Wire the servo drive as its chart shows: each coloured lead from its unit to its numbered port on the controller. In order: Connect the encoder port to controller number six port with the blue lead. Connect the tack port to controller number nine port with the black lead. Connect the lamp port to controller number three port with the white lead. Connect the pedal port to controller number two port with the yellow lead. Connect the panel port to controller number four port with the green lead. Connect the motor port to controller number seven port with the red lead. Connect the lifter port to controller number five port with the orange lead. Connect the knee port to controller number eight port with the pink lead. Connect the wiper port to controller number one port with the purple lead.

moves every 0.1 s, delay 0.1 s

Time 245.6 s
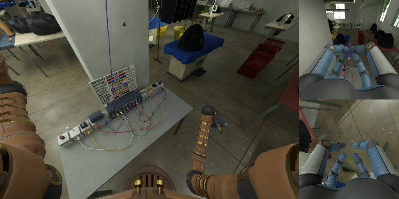C550 R645695350564577506439546565039t500471679i529500679m500529679r471500679e568676253 L460483375567506574555429456012t500515674i511500673m505483676r483505675e364570322 E500550

L597504519501505499500e554487541
L592519519501504499500e555503537
L585535519501504499500e555521531
L577541519501504499500e558534527
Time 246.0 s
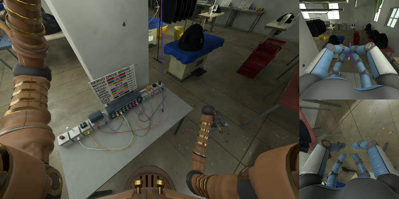C550 R645695350564577506439546565039t500471679i529500679m500529679r471500679e567676253 L503486383572505569551429452012t500515674i511500673m505483676r483505675e387563340 E500550

L571539518501503499500e557536522
L565537518501502500500e549530515
L559534517501502500500e545529510
L552529516501502499500e558543507
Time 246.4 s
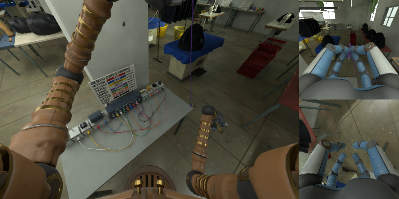C550 R645695349564577506439546564039t500471679i529500679m500529679r471500679e567676253 L536504392576504565548429449012t500515674i511500673m505483676r483505675e411575349 E500550

L546527516501501499500e571556502
L541526517501501500500e570554495
L535523516e563546489
L527519514e552536487
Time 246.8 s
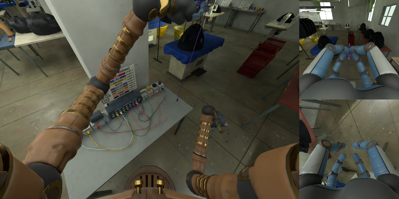C550 R645695349564577506439546565039t500471679i529500679m500529679r471500679e567676253 L558515399578504562546430446012t500515674i511500673m505483676r483505675e438594351 E500550

L520516513e541528487
L514513512e525517491
L510510510e513509495
L506506507
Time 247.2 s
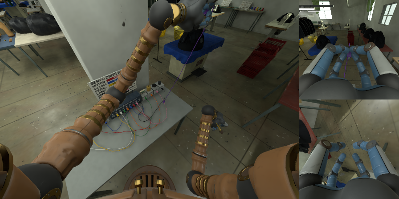C550 R645695349564577506439546565039t500471679i529500679m500529679r471500679e566676253 L568522405578504562546430446012t500515674i511500673m505483676r483505675e456606346 E500550

L503503504500500500500
L501500500
hold
L498499498
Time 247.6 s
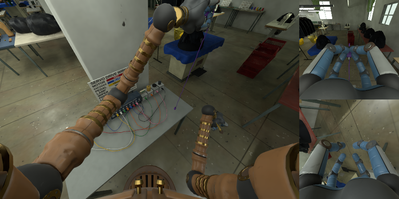C550 R645695349564577506439546564039t500471679i529500679m500529679r471500679e567676253 L571525408578504562547430446012t500515674i511500673m505483676r483505675e458606346 E500550

hold
hold
hold
L497499499
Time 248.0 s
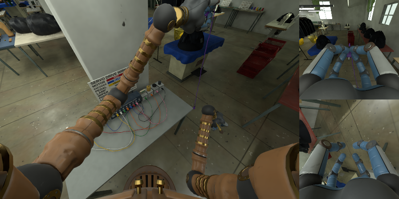C550 R645695349564577506439546565039t500471679i529500679m500529679r471500679e567676253 L571525408578504563547430446012t500515674i511500673m505483676r483505675e458606346 E500550

L496500499
L495500499
hold
hold
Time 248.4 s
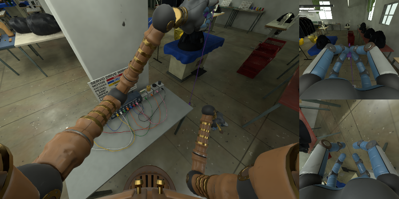C550 R645695349564577506439546565039t500471679i529500679m500529679r471500679e567676253 L570525408578504563547430446012t500515674i511500673m505483676r483505675e457607346 E500550

hold
hold
hold
hold
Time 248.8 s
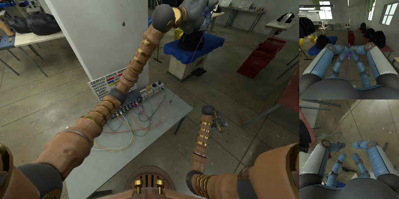C550 R645695349564577506439546565039t500471679i529500679m500529679r471500679e567676253 L570525408578504563547430446012t500515674i511500673m505483676r483505675e457607346 E500550

hold
L495509496500502499500
L490521492500503499500
L481534486500505500500e477533486
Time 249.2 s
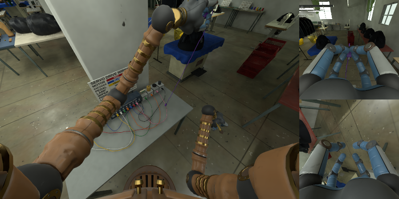C550 R645695349564577506439546565039t500471679i529500679m500529679r471500679e566676253 L569527408579503562546430446012t500515674i511500673m505483676r483505675e456609345 E500550

L472543480500506500500e468542480
L465548475500507500500e465549472
L463551471500509500500e464550466
L462550470500509500500e464548461
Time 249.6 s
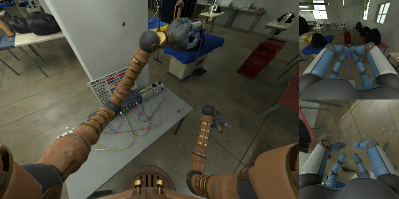C550 R645695349564577506439546564039t500471679i529500679m500529679r471500679e566676253 L561543401582503557542429443012t500515674i511500673m505483676r483505675e444627336 E500550

L461549469500509501500
L460548469500510501500
L460548469499510500500
L460548469499510500500
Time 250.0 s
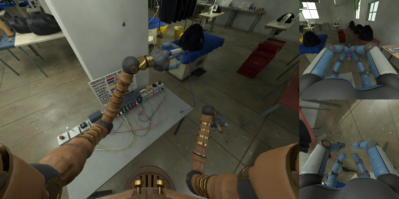C550 R645695350564577506439546565039t500471679i529500679m500529679r471500679e567676253 L542568386590503544534430437012t500515674i511500673m505483676r483505675e431649316 E500550

L460547468500510501500
L459547468500509501500e493530443
L459547468499509501500
L459547468499509501500
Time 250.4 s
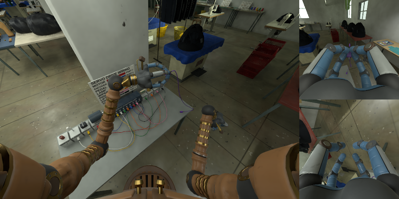C550 R645695350564577506439546565039t500471679i529500679m500529679r471500679e567676253 L525589372594502533525430433012t500515674i511500673m505483676r483505675e427666288 E500550

L460547467500508501500
L460546467500507501500
L460546468499506502500
L459546468499505505500
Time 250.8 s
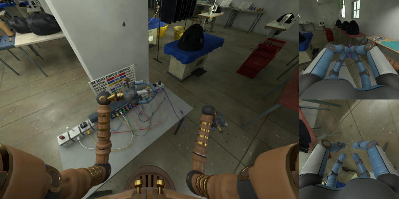C550 R645695350564577506439546565039t500471679i529500679m500529679r471500679e567676254 L507610358597502524518430431012t500515674i511500673m505483676r483505675e436675261 E500550

L459546467498504509500
L459546467497503512500
L460544468497502514500
L465539472497501514500
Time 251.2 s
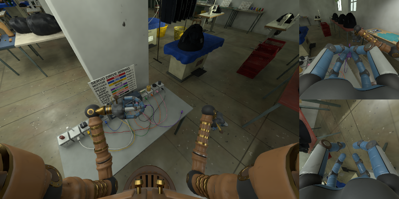C550 R645695350564577506439546565039t500471679i529500679m500529679r471500679e567676254 L489630344597512520523430432012t500515674i511500673m505483676r483505675e449677245 E500550

L470533476497501512500
L474529478497501511500
L480523483498500509500e496499490
L485517488498500506500e489500489
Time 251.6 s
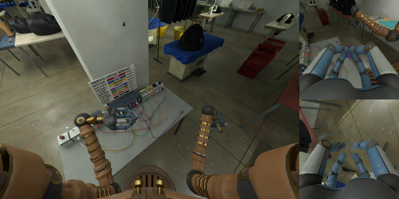C550 R645695350564577506439546565039t500471679i529500679m500529679r471500679e567676254 L477645334594527520534432434012t500515674i511500673m505483676r483505675e454676239 E500550

L487514489498500506500e487500490
L487513490499499505500e489500490
L488512490499499504500e491500489
L488512490499499504500e492499489
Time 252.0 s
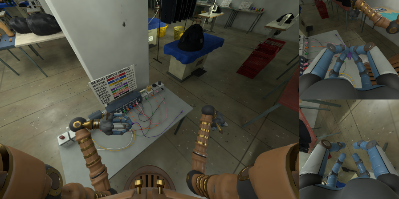C550 R645695350564577506439546565039t500471679i529500679m500529679r471500679e567676254 L470654328591537521541435437012t500515674i511500673m505483676r483505675e451676233 E500550

L487514489499499505500e492498487
L480524482498498508500e492497478
L471533475497496510500e491495468
L466539471497495512500e488491458
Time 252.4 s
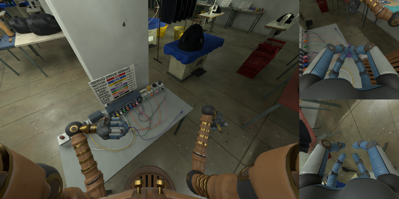C550 R645695350564577506439546564039t500471679i529500679m500529679r471500679e567676254 L463662323587545522548437439012t500515674i511500673m505483676r483505675e448675225 E500550

L463543468496494513500e481486449
L462545467495492514500e474480441
L461546467495492514500e470475439
L461546468495492514500e481475448
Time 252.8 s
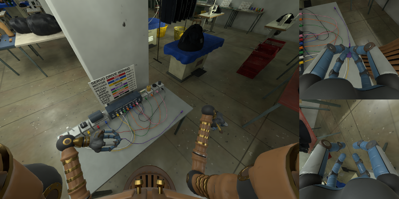C550 R645695350564577506439546565039t500471679i529500679m500529679r471500679e567676254 L446682310574561527565444448012t500515674i511500673m505483676r483505675e440669203 E500550

L462546468495491514500e497478459
L463547469494490513500e506481466
L464547469493490513500
L465548469493491513500
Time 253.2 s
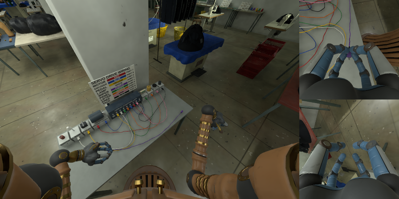C550 R645695351564577506439546565039t500471679i529500679m500529679r471500679e568676255 L429703297557577530581455462012t500515674i511500673m505483676r483505675e436659184 E500550

L465549469493492513500
L469545472494492510500
L475539478497493504500
L482531484500494501500
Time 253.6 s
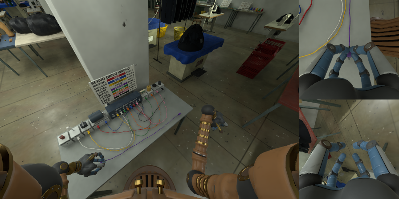C550 R645695351564577506439546564039t500471679i529500679m500529679r471500679e568676255 L414722285541587527590465475012t500515674i511500673m505483676r483505675e439654177 E500550

L489521490500495501500
L495512494500496501500
L499507497500498501500m496508496r508496496
Lt500502501i501500500m496505497r505496497
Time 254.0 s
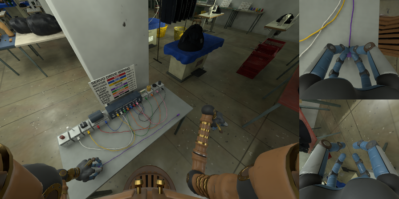C550 R645695351564577506439546565039t500471679i529500679m500529679r471500679e568676255 L406735279537588530593466484012t500515674i511500673m505483676r483505675e442654176 E500550

L500497500t500507503i508500503m496498500r498496500
L500495500t500512505i515500506m496490503r490496503
L501494499t500512504i516500506m496488504r489496504
L501491499m496489503r490496503
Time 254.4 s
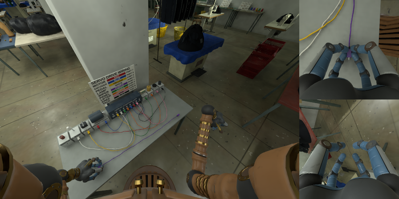C550 R645695351564577506439546565039t500471679i529500679m500529679r471500679e568676255 L406735279537588530593467484023t500522677i518500675m503480677r479503676e442654176 E500550

L500486499m498494501
L500477499m499498500r498499500e497496495
L500467499
L500462500
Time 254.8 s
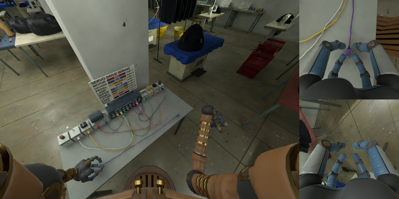C550 R645695351564577506439546565039t500471679i529500679m500529679r471500679e568676255 L406728279536588530593467484040t500529679i529500679m499470679r470499679e442653174 E500550

L500461500
L500467499
L500477499
L500487499
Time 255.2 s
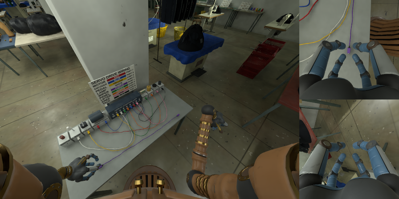C550 R645695351564577506439546565039t500471679i529500679m500529679r471500679e568676255 L406712279536588530593467484040t500529679i529500679m499470679r470500679e442652173 E500550

L500495499
hold
hold
hold
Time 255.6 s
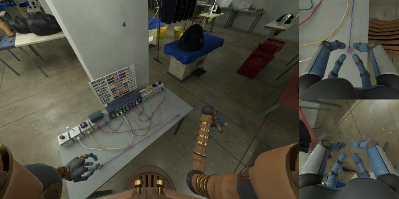C550 R645695351564577506439546565039t500471679i529500679m500529679r471500679e568676255 L406709279537588530593467484040t500529679i529500679m499470679r470500679e441652173 E500550

hold
L501500500
L502500500
hold
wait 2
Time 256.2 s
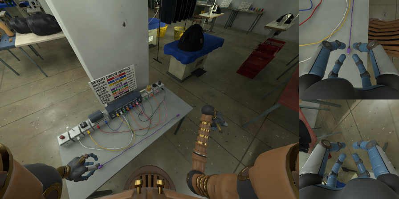C550 R645695351564577506439546565039t500471679i529500679m500529679r471500679e568676255 L407709279537588530593467484040t500529679i529500679m499470679r470500679e441652173 E500550

B500498503
B500492512
B501483524
B501474536
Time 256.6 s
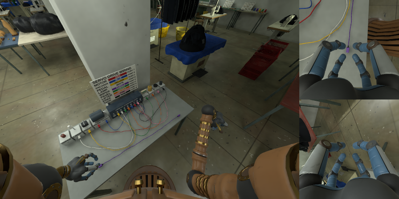C550 R646694351564577506439546565039t500471679i529500679m500529679r471500679e569676254 L407709279537588530593467484040t500529679i529500679m499470679r470500679e441652174 E500550

L504498499 B501466548
B502460557
B503455564
B504451570
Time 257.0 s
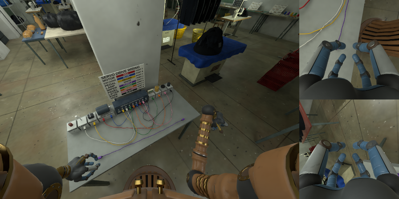C550 R646695351564577506439546565039t500471679i529500679m500529679r471500679e566676254 L407709279537588530593467484040t500529679i529500679m499470679r470500679e438652175 E500550

B504449574
B504449574
B504450572
B504452569
